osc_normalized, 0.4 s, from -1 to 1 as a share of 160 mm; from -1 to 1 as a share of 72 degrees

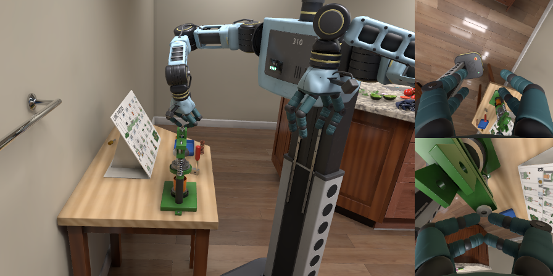R 306 -275 1022, -30 -19 -93, 50 -86 1, 10, tips 19 -12 109, 19 14 109, -19 7 108, -19 -7 109. L 303 278 1215, -1 0 -100, 98 -18 -1, 54, tips 18 35 131, 19 -35 131, -19 -36 131, -19 35 131. Base. Camera 865 711 1455, -51 -77 -39, -85 53 6

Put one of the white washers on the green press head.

[0.005, 0.011, -0.002, 0.000, 0.000, 0.000, 1.00, 0.000, 0.000, 0.000, 0.000, 0.000, 0.000, 0.000, 0.000, 0.000, 0.000, 0.000, 0.000, -0.002, 0.001, 0.000, 0.000, 0.000, 0.000, 0.03, 0.000, 0.000, 0.000, 0.000, 0.000, 0.000, 0.000, 0.000, 0.000, 0.000, 0.000, 0.000, 0.000, 0.000, 0.000]
